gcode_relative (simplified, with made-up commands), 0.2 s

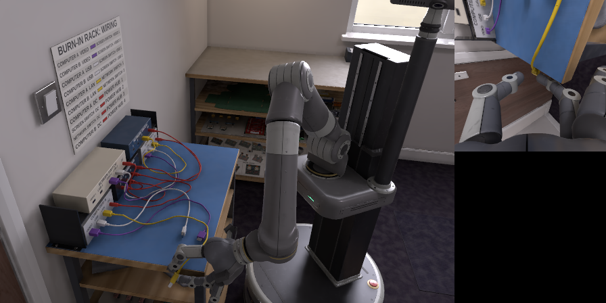R 661 246 12, 70 -43 -57, -49 28 -82, 24, tips 0 -25 176, 30 123 158, 0 23 178, -30 125 157. Base. Camera 811 855 756, -34 -78 -52, -92 38 3

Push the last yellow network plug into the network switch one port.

G91 G1 X-5.4 Y7.2 Z11.7 A2.7 B5.1 C-1.9 S24.0
